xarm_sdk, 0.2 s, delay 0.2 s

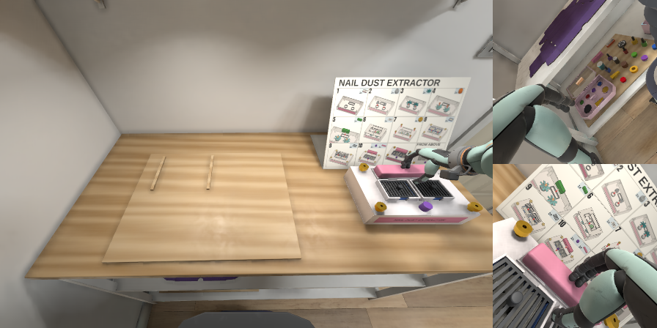R 502 -473 899, 5 0 -100, 100 0 5, 41, tips 12 12 104, 17 66 106, 4 66 105. L 68 332 468, 0 0 -100, -100 0 0, 81, tips 13 10 103, 18 -89 104, 3 -89 105. Base. Head 0 38. Camera 168 2 1313, 66 0 -75, 0 -100 0
right.set_servo_cartesian([502.0, -472.9, 898.8, 177.4, 0.0, 90.2])
right.set_gripper_position(436)
right.move_thumb(12.5, 11.7, 104.3)
right.move_index(17.2, 65.5, 105.5)
right.move_middle(4.0, 65.8, 105.1)
left.set_servo_cartesian([67.9, 331.7, 468.4, 180.0, 0.0, -90.0])
left.set_gripper_position(850)
left.move_thumb(12.7, 10.3, 103.3)
left.move_index(17.8, -89.0, 104.3)
left.move_middle(3.4, -89.5, 105.3)
base.move(0.0, 0.0, 0.0)
head.move(0.0, 37.9)

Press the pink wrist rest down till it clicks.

right.set_servo_cartesian([499.9, -472.5, 883.1, 179.6, -0.2, 90.6])
right.set_gripper_position(454)
right.move_thumb(12.7, 11.7, 104.3)
right.move_index(19.0, 67.4, 106.7)
right.move_middle(4.8, 67.8, 106.4)
left.set_servo_cartesian([69.0, 331.5, 469.0, 179.9, 0.1, -90.0])
